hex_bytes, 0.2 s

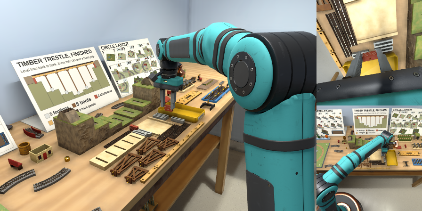R 38 366 897, -1 100 0, -84 -1 54, 35. Base. Camera 445, 0 38 92, 100 1 0

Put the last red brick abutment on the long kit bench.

81C7C7957800800800BB1800800800
